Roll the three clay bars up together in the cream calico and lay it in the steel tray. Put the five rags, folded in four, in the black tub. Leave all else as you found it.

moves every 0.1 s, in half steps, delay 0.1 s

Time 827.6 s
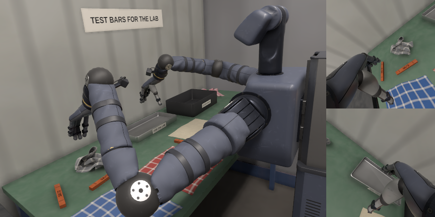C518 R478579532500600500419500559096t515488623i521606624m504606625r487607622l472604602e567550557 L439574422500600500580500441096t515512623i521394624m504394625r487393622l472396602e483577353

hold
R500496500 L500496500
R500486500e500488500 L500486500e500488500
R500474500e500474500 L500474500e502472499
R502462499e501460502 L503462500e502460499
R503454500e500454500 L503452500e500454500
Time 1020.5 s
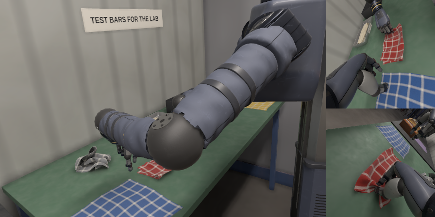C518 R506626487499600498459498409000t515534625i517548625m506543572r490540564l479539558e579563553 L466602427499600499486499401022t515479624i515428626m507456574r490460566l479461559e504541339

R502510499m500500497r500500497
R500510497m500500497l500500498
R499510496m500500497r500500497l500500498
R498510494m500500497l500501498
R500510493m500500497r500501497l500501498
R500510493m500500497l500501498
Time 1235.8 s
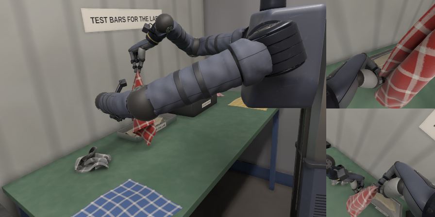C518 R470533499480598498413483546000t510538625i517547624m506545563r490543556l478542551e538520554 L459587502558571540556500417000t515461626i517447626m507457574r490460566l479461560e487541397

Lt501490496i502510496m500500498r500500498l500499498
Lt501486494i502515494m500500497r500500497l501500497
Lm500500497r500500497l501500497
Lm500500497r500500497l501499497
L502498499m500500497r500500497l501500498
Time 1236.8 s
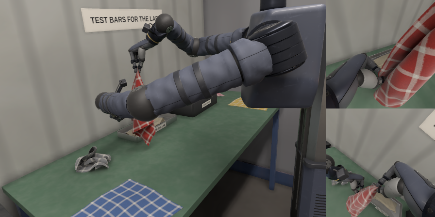C518 R470533499480598498413483546000t510538625i517547624m506545563r490543556l478542551e538520554 L459587501558571540556500417000t515460625i516448626m507457567r490460559l479460553e487541396

Lm500499498
Lm500499498r499499499l500499499
Lm500499499
Lm500499499r500499499
Lr500498499
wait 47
R505498506500492500500i502489495 L497490490500498503500
R511496514502484499500t506515496 L494480482499496506500t501487496i502513496
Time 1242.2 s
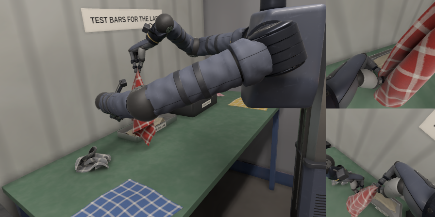C518 R470533499480598498413483546000t510538625i518547624m506545563r490543556l478542551e538520554 L459586501558571540556500417000t515460625i516448626m507455563r490457556l478459551e487541396

R516494521503478500500i501490496 L492472476499496508500
R518494521503472500500t506515496 L490470473497496510500t501488496
R518494524502470499500t506514496i501492497 L487466470497496512500i502512496e487462460
R518494524502468499500 L488466471497494512500
R517494522501470502500 L488464471497494512500
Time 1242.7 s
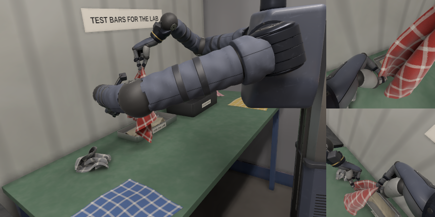C518 R474532505481598496404483523000t509538625i517547624m506545563r490543556l478542551e548521562 L455579494549577541559504420000t515461625i517449626m507455563r490457556l478459551e484534387

R516496521501472502500e549498528 L490466473497494512500i502511496
R516502521502472499500 L491468474497494512500
R513504520502472499500 L494470475497494512500
R512508519502474499500 L495472476496492511500t501486496i502511496
R510512517503476500500 L494472479494492512500
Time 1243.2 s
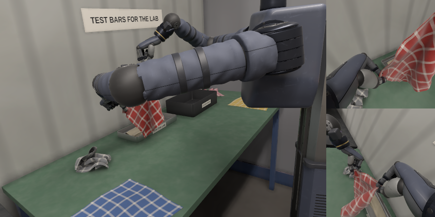C518 R478532510483598493402482496000t509538625i517546624m506545563r490543556l478542551e560521568 L452570487537583541564509423000t515461625i517450625m507455563r490457556l478459551e482524377

R509514516501476502500 L494470479495492514500
R509516516501476502500 L494470479494492515500
R510518513503476500500 L498470481492492513500t500485496
R508522514503476500500 L500470483492490513500e503440490
R507528512503474500500 L502466483491490514500
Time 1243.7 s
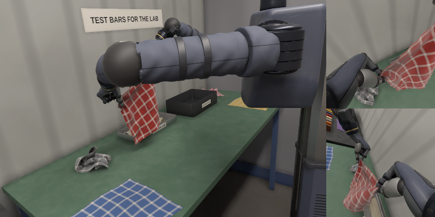C518 R480536514484598492405482474000t508538625i517546624m506545563r490543556l478542551e569523571 L451563481523589538568513428000t515461626i517449625m507455563r490457556l478459551e482512371

R504536509503472500500 L502462483488490517500
R503544510501472502500 L505462484488488517500
R502548509501474502500 L506462485488488517500
R502542506503478500500 L505468486488490514500
R501534504503482500500 L503474490490492510500
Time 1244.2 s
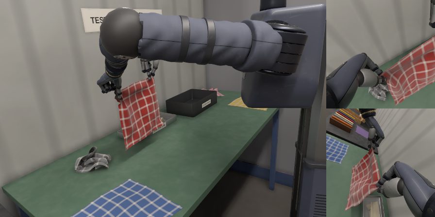C518 R481547517485598490415482451000t508538625i517546624m506545563r490543556l478542551e574527573 L451553477505595530573517434000t515460626i517449626m507455563r490457556l478459551e484497369

R500520503501490502500 L501486494494494505500
hold
hold
hold
hold
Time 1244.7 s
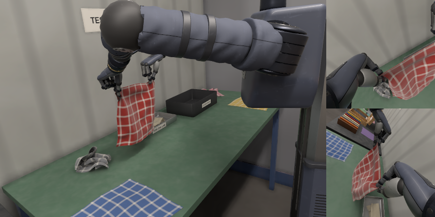C518 R481551517485598490418482445000t508538625i517546624m506545563r490543556l478542551e575529572 L451551476501596527575517436000t515460626i517449626m507455563r490457556l478459551e485494369

hold
hold
hold
hold
L502498499501500502500
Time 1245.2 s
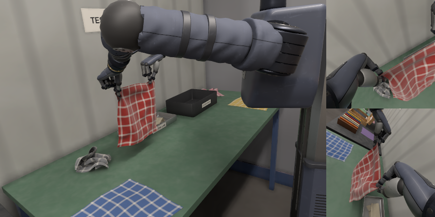C518 R481551517485598490418482445000t508538625i517546624m506545563r490543556l478542551e575529572 L451551476501596527575517436000t515460626i517449626m507455563r490457556l478459551e485494369

hold
hold
L500500500
hold
hold
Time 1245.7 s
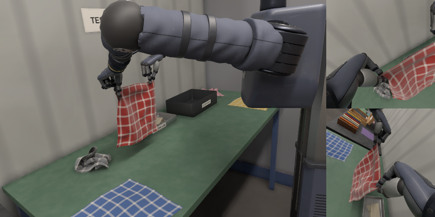C518 R481551517485598490418482445000t508538625i517546624m506545563r490543556l478542551e575529572 L451551476500596527575518436000t515460626i517449626m507455563r490457556l478459551e485494369

hold
R497512502 L497512502
R494524505502500499500 L494524505498500501500e497504512
R490534507 L490532507
R487538510500500497500 L487536510498500501500
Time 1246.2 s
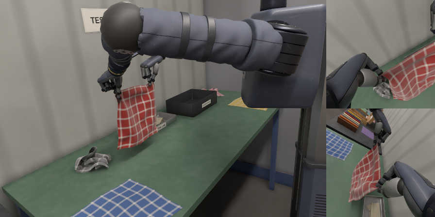C518 R480554518486599491418483445000t508538625i517546624m506545563r490543556l478542551e575530572 L450554477500596526574518436000t515460626i517449626m507455563r490457556l478459551e485495370

R487540510500500497500 L489542508498500501500
R489540508502500499500 L489540508497500502500
R492540506503500498500 L492538506
R495536504e496504498 L495536504
R502532499502500499500 L500532497
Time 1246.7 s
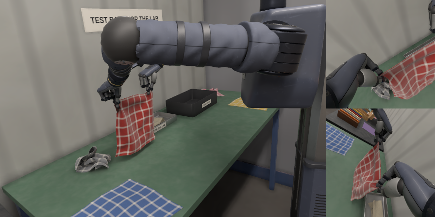C518 R478565520488599492418485445000t508538625i517546624m506545563r490543556l478542551e574533571 L447565479499597524574517435000t515460626i517449626m507455563r490457556l478459551e483500375

R506526495502500499500 L505528494
R514524489500500497500 L513524490500498500500
R519524486500500497500 L519524486e500510490
R522524483503500498500 L524524482499500498500
R526524481 L527522482
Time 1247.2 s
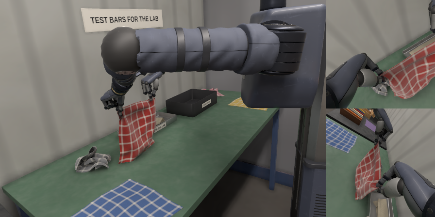C518 R481572518490599493418488445000t508538625i517546624m506545563r490543556l478542551e575534571 L450572476499597524575517436000t515460626i517449626m507455563r490457556l478459551e482505373

R529524478502500499500 L527524480499500498500
R529522478500500497500 L529524478498500497500
R529524478502500496500 L530524480
R527524480 L527524480499500498500
R527526480502500496500 L527526480498500497500
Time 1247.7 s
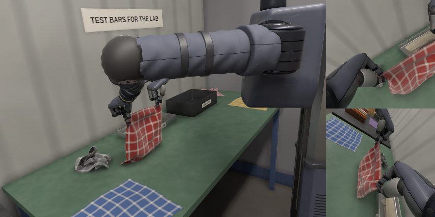C518 R488579512492600495417490445000t508538625i517546624m506545563r490543556l478542551e578536571 L458579471501597523575515436000t515460626i517449626m507455563r490457556l478459551e483509368

R527528480502500496500 L527528480496500495500
R529530478502500496500 L530532480496500495500
R532532479502500496500 L530532480496500495500e503512490
R532534476502500496500 L530532477494500495500e503508490
R532534476502500496500 L530534477494500495500e502510493
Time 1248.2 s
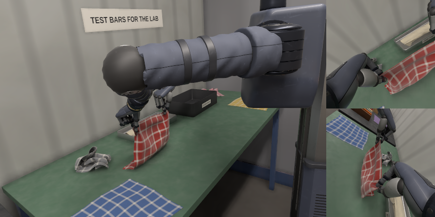C518 R496587507495600496417494445000t508538625i517546624m506545563r490543556l478542551e581538571 L466587465504598520576510435000t515460626i517449626m507455563r490457556l478459551e484514364

R530532477503500498500 L532534479495500494500
R530532477505500496500 L529530478495500494500
R527528480504500495500 L526528481495500494500
R524524482 L522526483495500494500
R519520486500500497500 L519520486
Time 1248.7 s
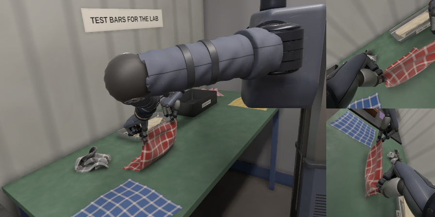C518 R504595501499600499417499445000t508538625i517546624m506545563r490543556l478542551e582542570 L474596460510598515576502435000t515460626i517449626m507455563r490457556l478459551e485517362

R514516489 L514514489498502497500
R508508494 L508508494
hold
hold
R500500500
hold
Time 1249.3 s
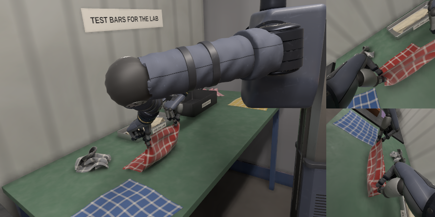C518 R506598499500600499417499444000t508538625i517546624m506545563r490543556l478542551e583543570 L476598458512598513575500434000t515460626i517449626m507455563r490457556l478459551e485519360

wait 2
R494506502499498496500 L497506500496498498500
R485514504497498492500 L493514500495496496500
R478520507493498490500 L487518500492496493500
R475522506492498489500 L486522498490496493500
R472522506492498489500 L486522498490498493500
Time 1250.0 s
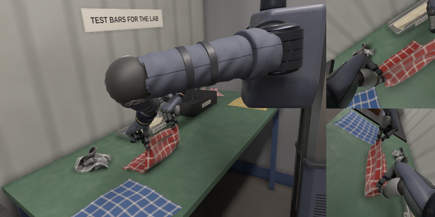C518 R503601500506600496418502443000t508538625i517546624m506545563r490543556l478542551e580545569 L475601457515598509577494436000t515460626i517449626m507455563r490457556l478459551e485519363

R473522508492498489500 L486524498490498493500e493494528
R473522508490498487500 L486522501491496492500e493492530
R474524509490498487500 L484522502491496492500
R477524510490498490500 L482522503491496492500
R479520508490496490500 L481520504493498490500
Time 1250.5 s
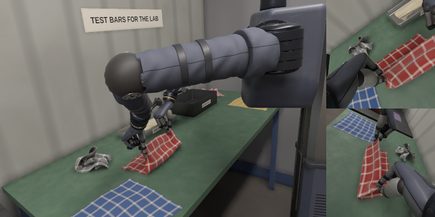C518 R496608501517598487419507441000t508538625i517546624m506545563r490543556l478542551e573547566 L471608457522598501578483440000t515460626i517449626m507455563r490457556l478459551e483518370

R479520508492498489500 L480520507493498490500
R479520508493498490500 L480520510493498490500
R480522510493498490500 L480520510493498490500
R480522510492498489500 L477520510494498492500
R480520510492498489500 L477520510494498492500
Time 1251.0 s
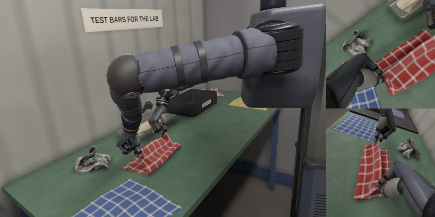C518 R491613504527594480422509438000t508538625i517546624m506545563r490543556l478542551e567551562 L466613459531595494577471443000t515460626i517449626m507455563r490457556l478459551e482519378

R480518510493498490500 L479520508493496490500
R480520510493498490500 L480520510493496490500
R480520510490498490500 L480522510492496489500
R480520510490498487500 L478520511492496489500
R480520510492500489500 L480520510492498489500
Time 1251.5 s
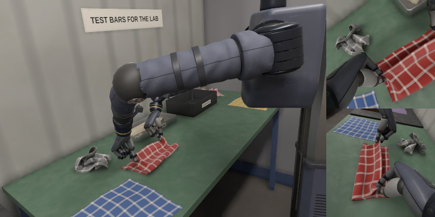C518 R486619506537589472424512436000t508538625i518546624m506545563r490543556l478542551e560555556 L460619462541591489575460448000t515460626i517449626m507455563r490457556l478459551e482525387

R485516506494500492500 L483516508493498490500
R491510504495498494500t508512497 L488512504495498494500
R495504504t507507498i500500499m500500502r500499502l500499501 L494506502t500493497i500505498m500501503r500501502l500500501
Rt507496499i498513502m500500506r500499503l501499503 L497500500t500505499i498491501m500502507r500501504l500501503
R500500503t507489500i497521503m500497509r500498508l501497506 L497498500t500513498i497481501m500501507r500504507l501502507
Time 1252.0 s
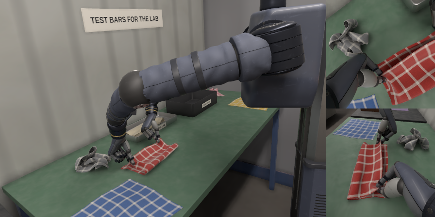C518 R483622507543585469426513434000t508537625i518545624m506545564r490542557l478541552e554557551 L457622463547587486573453451000t515461626i517449625m507456564r490457557l478459552e484531394

Rt507489500i497524502m500499508r500499505l501498507 Lt500513499i498482500m500500506r500502507
Ri498518500m500500505 L499500498t500510499i499488498m500500505r500501505
R501498502i500506499r500500502l500500502 L499498498t500504500i500496499m500500502r500499503l500500502
R502498503m500500501l500500501 Lm499500502r500500502
R502498503i500498499r500500502 L496498498i500501500
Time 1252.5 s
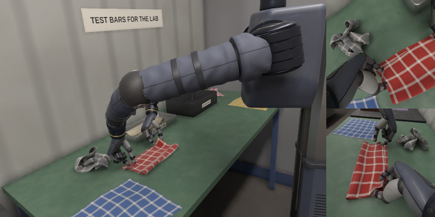C518 R483621508543585469426514435016t515525624i515570626m506544574r490541564l479539559e554557551 L457622463546588486573453451016t515475624i515431625m507456573r490460565l479461559e484531394

R502494506r500500502 L492496493m500500501e499494496
R503488508501500502500e505488514 L488494487502498499500e497492490
R503480510502502503500 L481492482504498499500e496494485
R505474514504502505500 L478490474506498501500
R510468513505500506500 L477486472504498502500
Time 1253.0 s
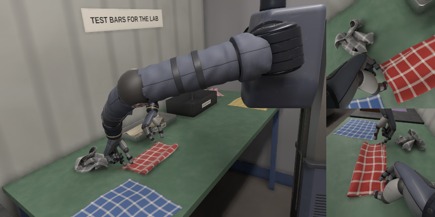C518 R484618510541586470425513435016t515525624i515568625m506543574r491540566l479539559e555555554 L453621460547588488574454450016t515475624i515432625m506456574r490460566l478461559e483529392

R514466515506498508500 L481480474505498504500
R520458517508496514500 L488466477507500510500
R527450520512494519500 L492448476509502516500
R538444521515492524500 L498430474511504522500
R546440521516492528500 L502422473514506525500
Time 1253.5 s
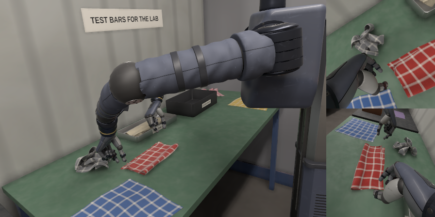C518 R489607515530593479426509434016t515525624i515568625m506543574r491540566l479539559e564549562 L449611453538592494577464448016t515475624i515432625m506456574r490460566l478461559e482524381

R545446516514492525500 L505428476514506525500e506442435
R534458512510494520500 L504442482510504520500
R518478507506496511500 L501468492506502511500
hold
R498502501500500500500 L497502500
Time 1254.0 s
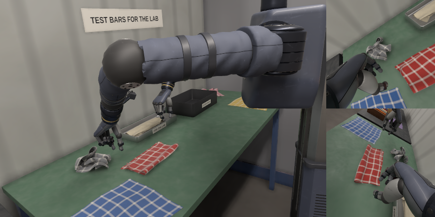C518 R497597519514599490428503430016t515525624i515568625m506543574r491540566l479539559e579541570 L449597449521598501580483442016t515475624i515432625m506457574r490460566l478461559e483511366

hold
hold
hold
hold
R496516491501496502500t500492500i500509500 L500500500
